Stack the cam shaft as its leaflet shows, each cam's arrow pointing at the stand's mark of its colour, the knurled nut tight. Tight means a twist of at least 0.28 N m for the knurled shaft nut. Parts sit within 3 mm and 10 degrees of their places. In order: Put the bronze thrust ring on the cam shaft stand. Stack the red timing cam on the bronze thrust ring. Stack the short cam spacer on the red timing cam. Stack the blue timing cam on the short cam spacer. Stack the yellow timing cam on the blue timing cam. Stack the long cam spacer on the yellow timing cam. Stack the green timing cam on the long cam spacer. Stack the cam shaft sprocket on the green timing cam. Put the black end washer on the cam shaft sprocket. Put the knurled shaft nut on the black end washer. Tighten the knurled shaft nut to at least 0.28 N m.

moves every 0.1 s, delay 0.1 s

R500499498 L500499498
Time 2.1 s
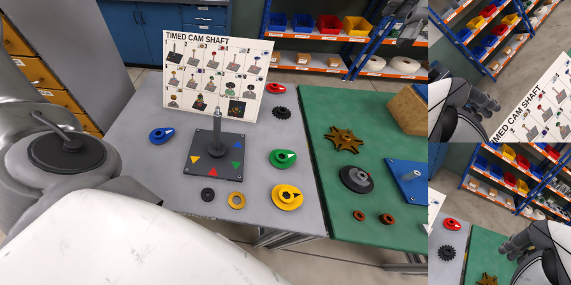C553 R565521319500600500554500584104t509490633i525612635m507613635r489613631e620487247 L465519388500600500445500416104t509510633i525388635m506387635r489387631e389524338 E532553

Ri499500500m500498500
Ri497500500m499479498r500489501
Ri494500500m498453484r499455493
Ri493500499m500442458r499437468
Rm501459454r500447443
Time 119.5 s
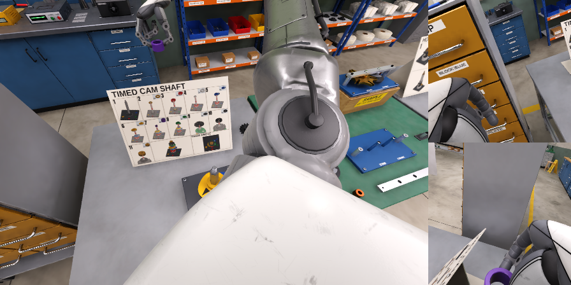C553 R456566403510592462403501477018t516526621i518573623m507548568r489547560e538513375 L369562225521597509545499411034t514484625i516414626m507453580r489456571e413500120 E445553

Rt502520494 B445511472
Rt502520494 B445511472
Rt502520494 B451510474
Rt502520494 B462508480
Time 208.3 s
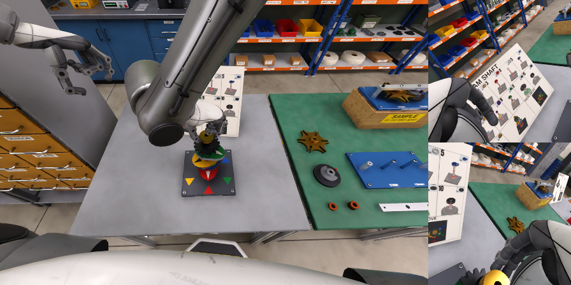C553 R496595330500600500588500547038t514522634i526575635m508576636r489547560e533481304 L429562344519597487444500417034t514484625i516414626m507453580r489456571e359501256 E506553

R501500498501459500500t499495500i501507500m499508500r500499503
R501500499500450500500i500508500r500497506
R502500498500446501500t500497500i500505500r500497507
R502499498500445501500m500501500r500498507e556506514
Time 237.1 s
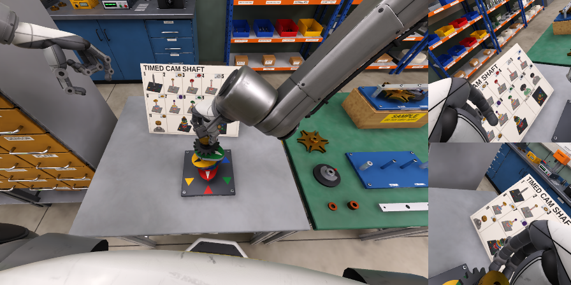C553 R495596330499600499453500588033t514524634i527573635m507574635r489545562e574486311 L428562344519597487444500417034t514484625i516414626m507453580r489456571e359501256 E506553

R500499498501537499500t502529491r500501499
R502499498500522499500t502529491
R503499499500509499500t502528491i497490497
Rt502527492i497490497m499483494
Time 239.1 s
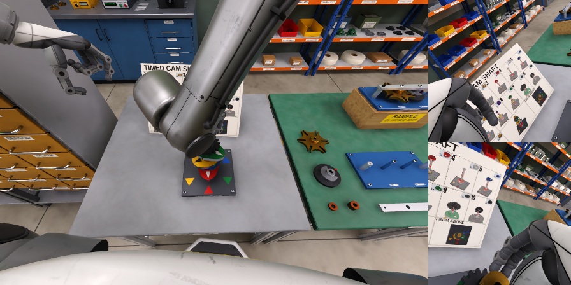C553 R496596329500600501568500573036t514523634i527574635m508578636r489546560e537479303 L429562344519597487444500417034t514484625i516414626m507453580r489456571e360501255 E506553

Rt500498500i499501500m500503500
Rt499494500i499507500m500506500r500499503
Rt499492500i499512500m499508499r500499506
Rt499494500i499510500m499505499r500499507
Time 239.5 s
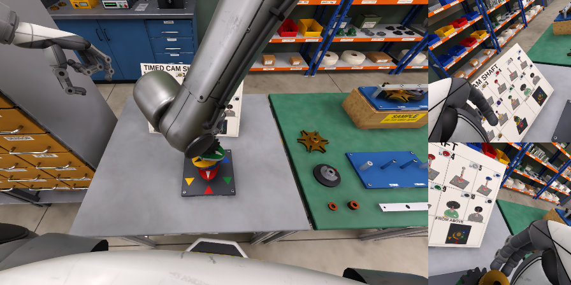C553 R496596329500600501568500573042t514521634i527577635m508581636r489546560e537479304 L429562344519597487444500417034t514484625i516414626m507453580r489456571e359501256 E506553

Ri499504500m499502500r500499506
Rr500499505
Rt500501500r500499504
Rt500501500
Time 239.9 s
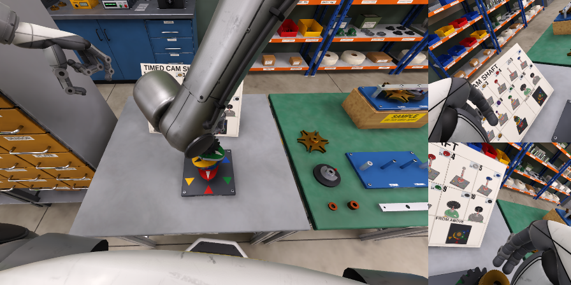C553 R496596329500600501568500574054t513515634i526586635m507586635r489544570e537479304 L429562344519597487444500417034t514484625i516414626m507453580r489456571e359501256 E506553

hold
hold
R501489499t499496500i500503500m500504500
R501479499t499493500i500507500m500507500
R501470499t499493500i500507500m500507500
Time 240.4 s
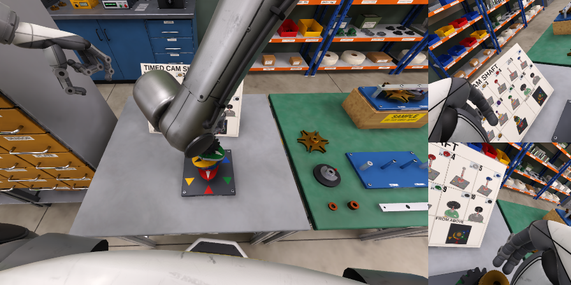C553 R496594329500600501568500574055t513515634i526586635m507587636r489544571e537478303 L429562344519597487444500417034t514484625i516414626m507453580r489456571e359501256 E506553

R501465498
R501458498
R501455499t500499500
R501462499e512483483
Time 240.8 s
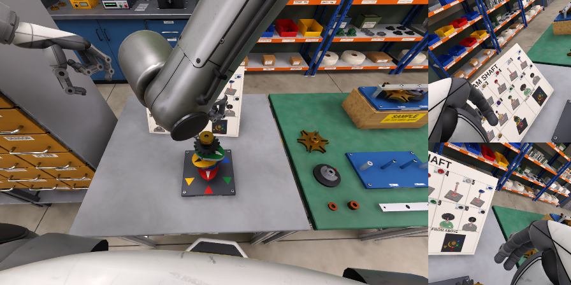C553 R496580329500600501568500574068t512509634i526593635m507593636r489544571e544470297 L429562344519597487444500417034t514484625i516414626m507453580r489456571e359501256 E506553

R501474499
R500486499
hold
R501499499
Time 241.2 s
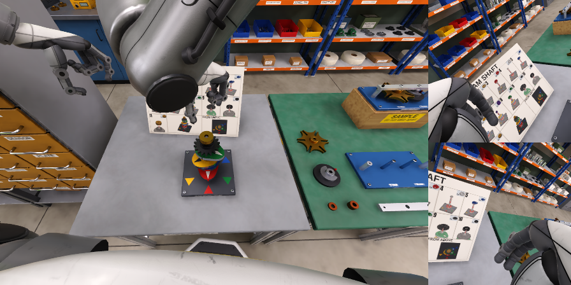C553 R495569330499600501568500574069t512508634i526593635m507593635r489544571e548465292 L429562344519597487444500417034t514484625i516414626m507453580r489456571e359501256 E506553

hold
hold
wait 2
R502499499
hold
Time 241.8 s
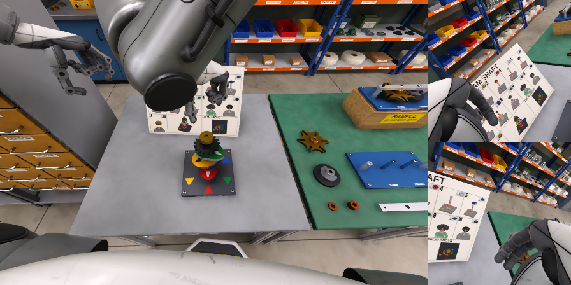C553 R495568330500600501568500574069t512508634i526593635m507593635r489544571e548465291 L429562344519597487444500417034t514484625i516414626m507453580r489456571e359501256 E506553

hold
hold
hold
hold
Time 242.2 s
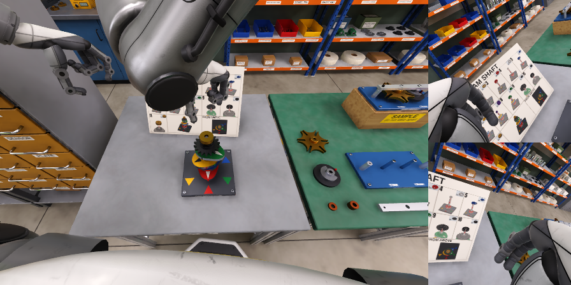C553 R496568330500600501568500574069t512508634i526593635m507593635r489544571e548465291 L429562344519597487444500417034t514484625i516414626m507453580r489456571e359501256 E506553

hold
hold
hold
hold
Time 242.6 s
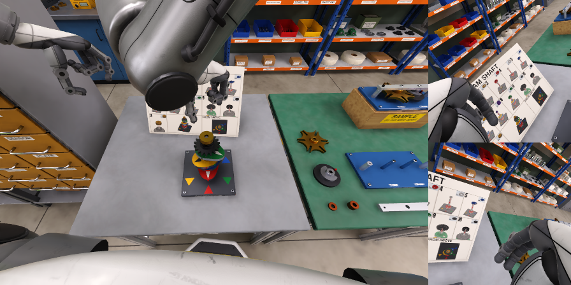C553 R496568330500600501568500574069t512508634i526593635m507593635r489544571e548465291 L429562344519597487444500417034t514484625i516414626m507453580r489456571e359501256 E506553

done
